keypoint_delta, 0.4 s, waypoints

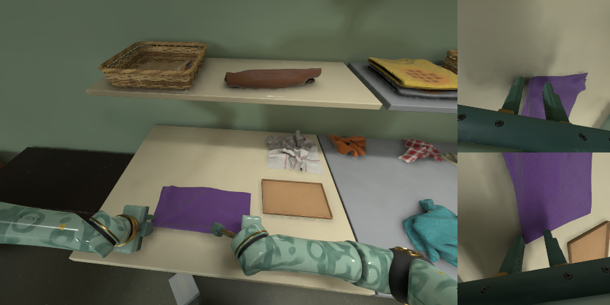R 57 560 200, 4 89 45, 9 -45 89, 32. L -249 562 231, 5 89 46, 9 -46 88, 31. Base. Head 6 46. Camera 1405, 0 72 70, 100 0 0

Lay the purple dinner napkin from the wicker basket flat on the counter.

R501480509498504483499511486 L501480509498508490497505479 B500500500
